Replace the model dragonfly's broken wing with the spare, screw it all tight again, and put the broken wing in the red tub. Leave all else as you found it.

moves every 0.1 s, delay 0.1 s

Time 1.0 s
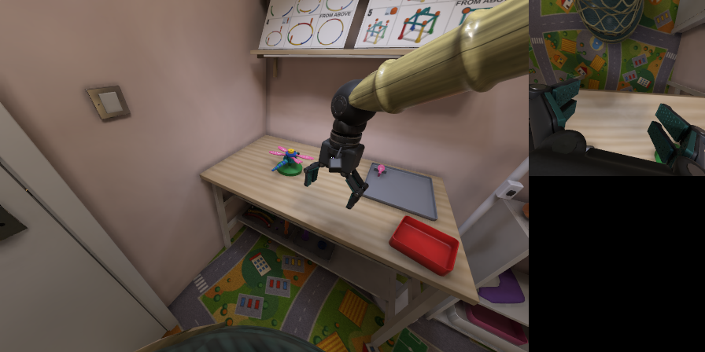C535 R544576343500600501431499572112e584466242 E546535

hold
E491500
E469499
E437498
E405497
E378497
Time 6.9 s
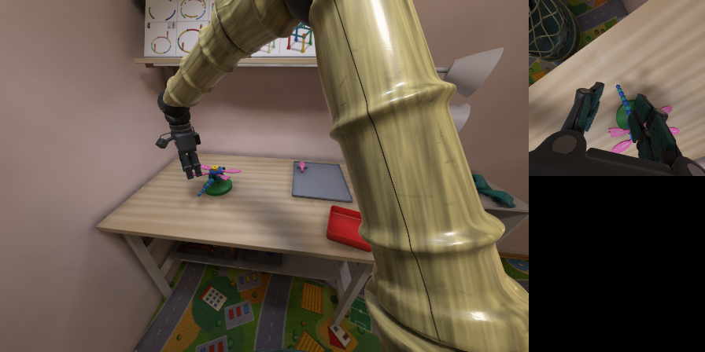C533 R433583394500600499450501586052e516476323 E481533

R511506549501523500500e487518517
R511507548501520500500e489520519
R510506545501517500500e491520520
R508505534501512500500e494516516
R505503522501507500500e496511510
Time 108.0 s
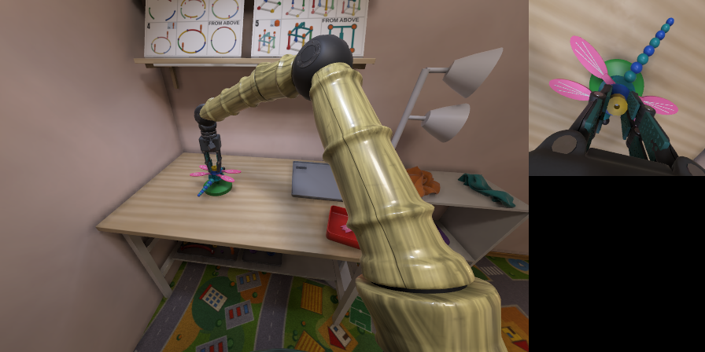C533 R442601429499600501400499505026e528503354 E481533

R500502499499551499500e478490486
R500502499499551499500
R500502499499551499500e476492485
R499502499499551499500
R499502499499551499500e474494485
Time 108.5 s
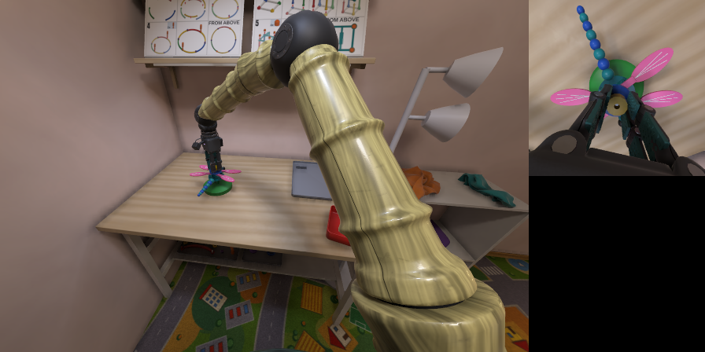C533 R442601429499600501449499586026e516496346 E481533

R499502499499551498500
R500502499499549499500
R499502499499531499500e484500492
R500502499499511499500
hold
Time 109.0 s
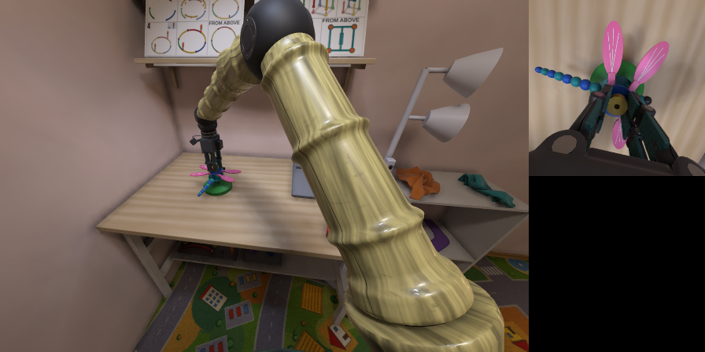C533 R442601429499600501523499597026e504493338 E481533

hold
R499502499499499499514
hold
hold
hold
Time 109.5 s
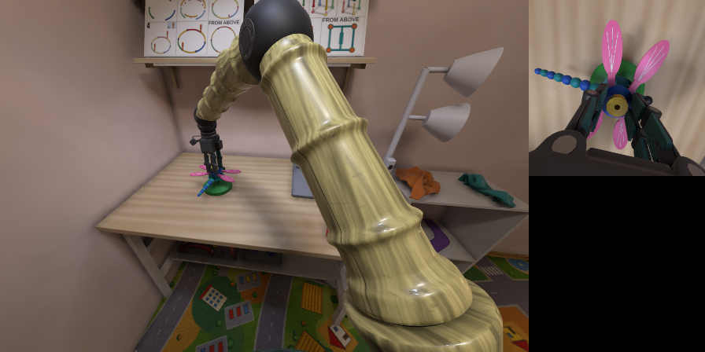C533 R442602429500600500524500597041e503493338 E481533

R500500500500490500500
R500500500500470500500
R500500500500454500500
R500500500500449501500e527506518
R500500500499449501500
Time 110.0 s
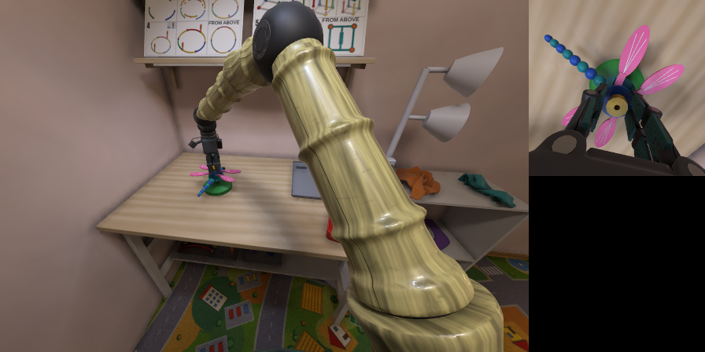C533 R442602429500600500474500596040e508494341 E481533

R501500500499449500500e525510518
R500500499500449500500
R499499499500449501500
R500500500500449500500e522513516
R500500501500449500500
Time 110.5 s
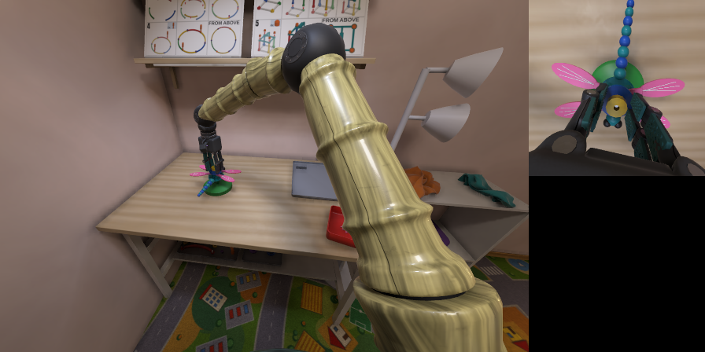C533 R442601429500600500405500531040e522499350 E481533

R500500500500450501500
R500500499499450500500e519515514
R500499499500449500500
R500501500500449500500
R499500500500449500500e514517512
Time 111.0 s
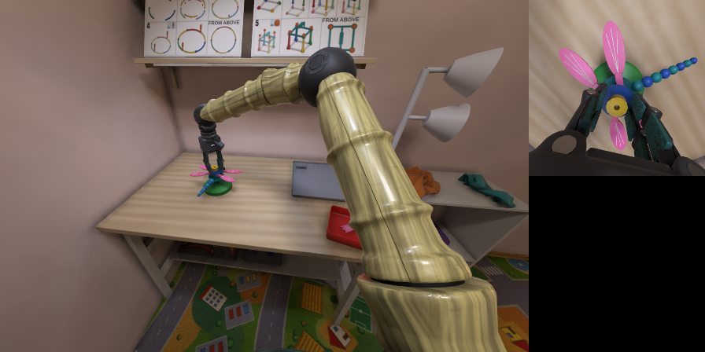C533 R442601429500600500421500439040e532507358 E481533

R499500500499449500500
R500500500499449501500
R500500499500449501500e513515510
R500499499500449500500
R500500500500450500500e510516509
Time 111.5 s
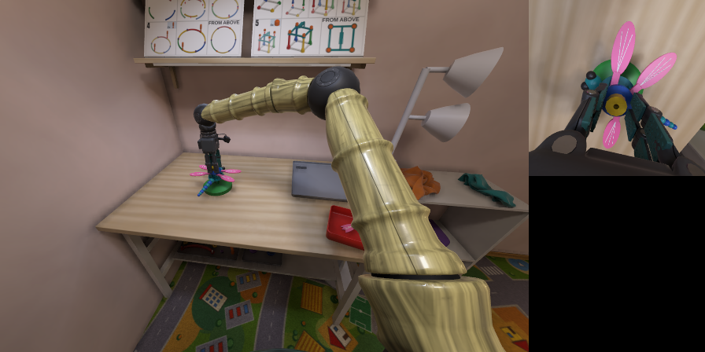C533 R442601429500600500507500400040e539516364 E481533

R500500500500449501500
R500500500500449501500
R500499500500449500500e507514508
R499500499500449500500
R500501500500459500500
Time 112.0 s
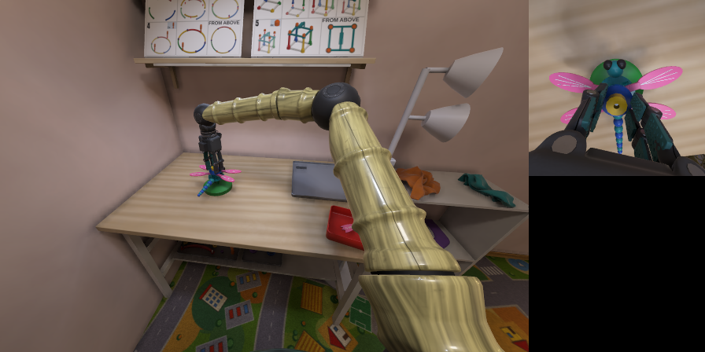C533 R442601429500600500587500451040e544524368 E481533

R500500500500480500500
hold
hold
R500500500500500500460
hold
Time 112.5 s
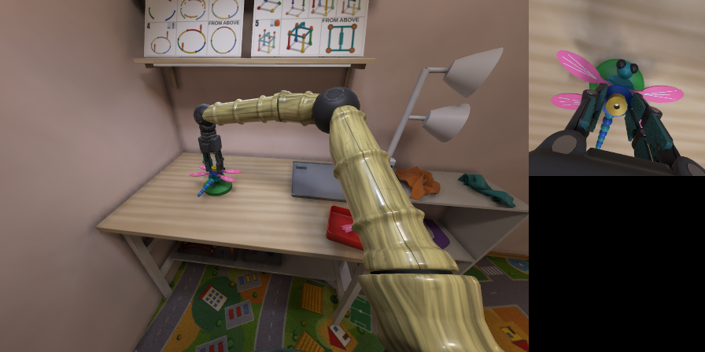C533 R442601429500600500597500476040e545526370 E481533

hold
hold
R500500500500503500500
R500500500500520500500e499498499
R500500500500540500500
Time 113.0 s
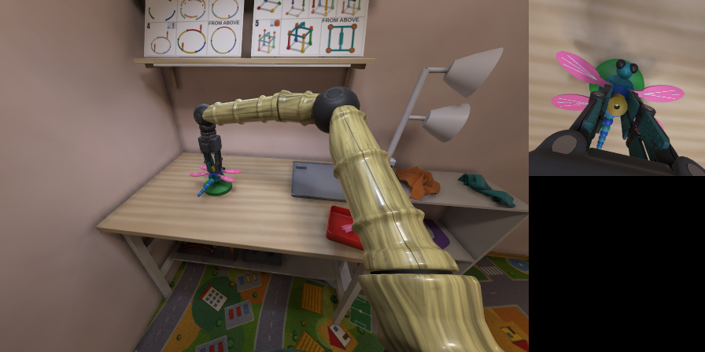C533 R442601429500600500596500471026e545526370 E481533

R500500500500549500500e494488494
R500501500500551499500
R500501500500551499500e492487493
R500501500500551499500
R500501500500551499500
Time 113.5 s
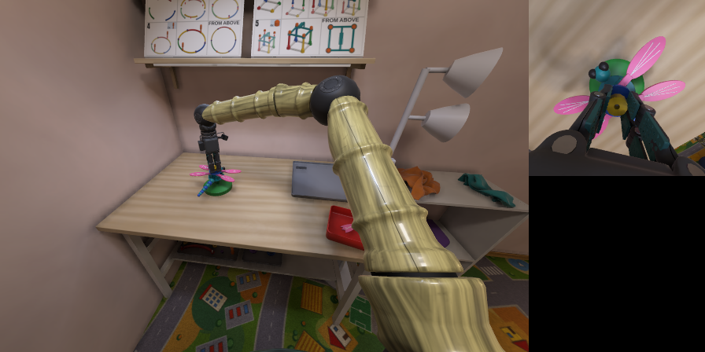C533 R442601429499600500533500406026e542520367 E481533

R500501500500551499500e490486491
R500502500500551499500
R500502500500551499500
R500502500499551499500e487487490
R500502500499551499500
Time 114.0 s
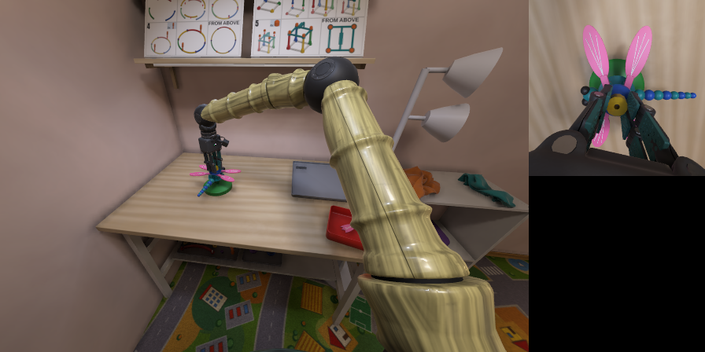C533 R442601429499600501440500420026e536511361 E481533

R500502500499552499500e484487489
R500503499499552499500
R500503499499551499500e482488488
R500503499499551499500
R500503499499551499500
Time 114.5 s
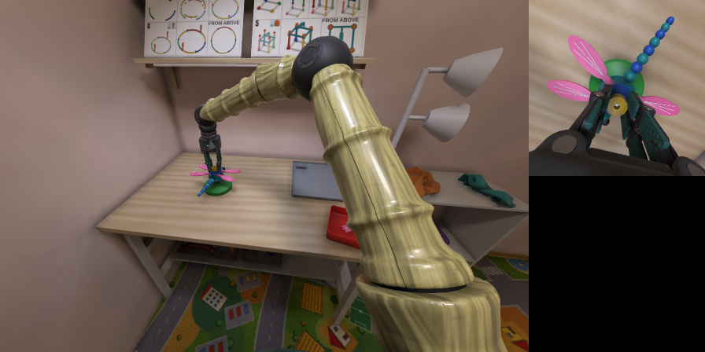C533 R442601429499600501400499506026e528503355 E481533

R500503499499551499500e479490487
R500504499499551499500
R500504499499551499500
R500504499499551499500e475493485
R500504499499549499500e477495487
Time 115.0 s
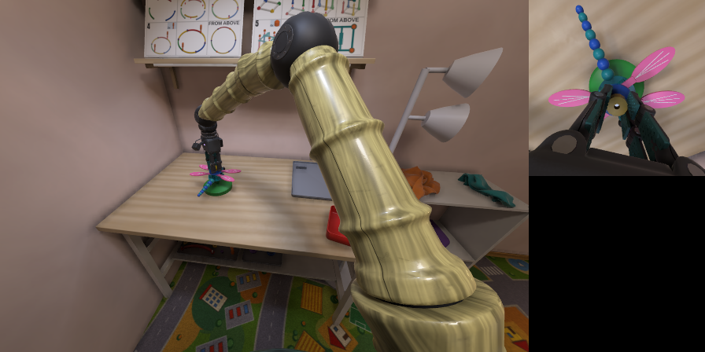C533 R442601429499600501450499586026e516497346 E481533

R500504500499532499500e483498492
R500504500499512499500e492501498
Re497503501
hold
R500504500499500499519
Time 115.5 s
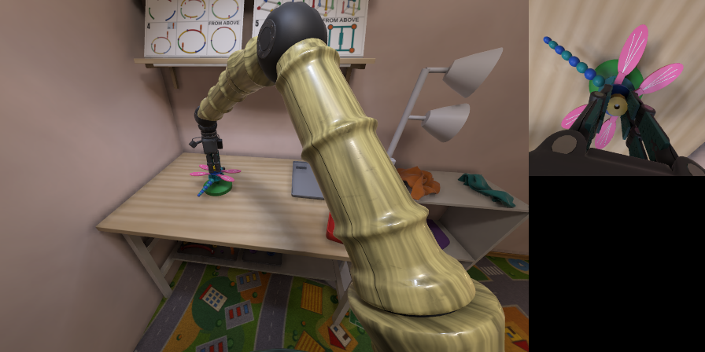C533 R442601429499600501485499599026e510494342 E481533

hold
hold
hold
R499501499
R499493499
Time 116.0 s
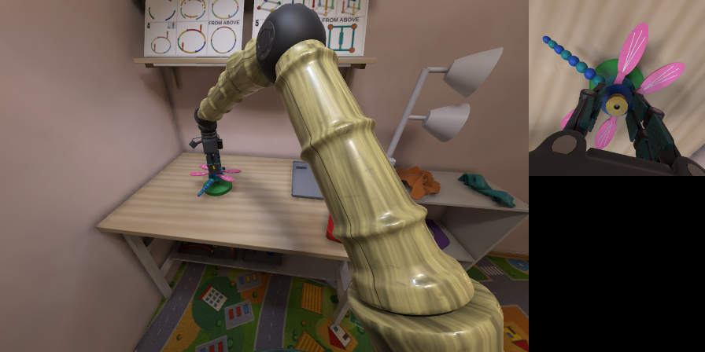C533 R442602429500600500486500599045e510495342 E481533

R500483498500499500540
R505473491500500500540
R511470481500500500540
R518476471500500500540e520471478
R522486463500500500529e524470475
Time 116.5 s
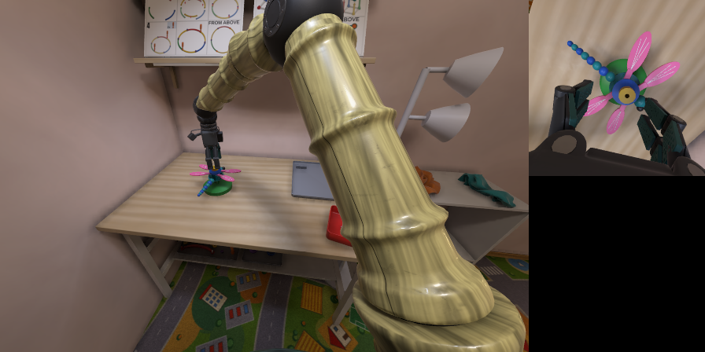C533 R446591423500600501486499599093e513488337 E481533

R523492461e522472474
R522492463e520475475
R518494471e516481481
R513496480
R506499490
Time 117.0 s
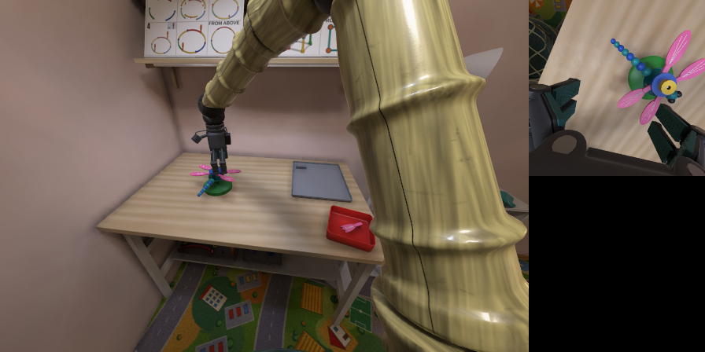C533 R457586405499600501486499599112e524473323 E481533

hold
hold
hold
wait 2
R499500500
R499499500
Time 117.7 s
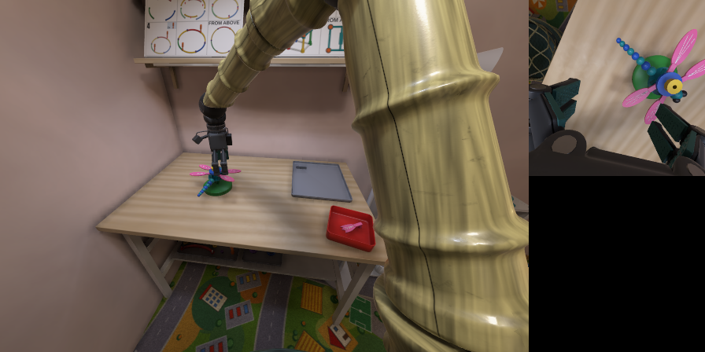C533 R458586403500600500486500599112e525472321 E481533

R499499500
hold
hold
hold
hold
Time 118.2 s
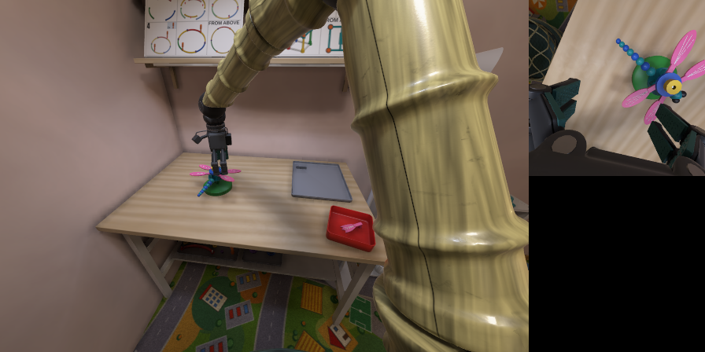C533 R457586403500600500486500599112e525472321 E481533

hold
hold
hold
hold
hold
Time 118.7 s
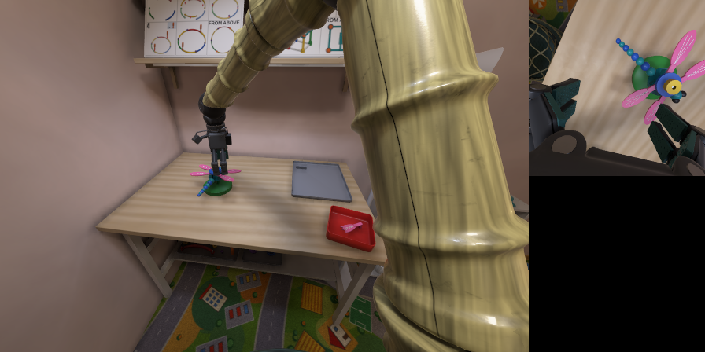C533 R457586403500600500486500599112e525472321 E481533

done
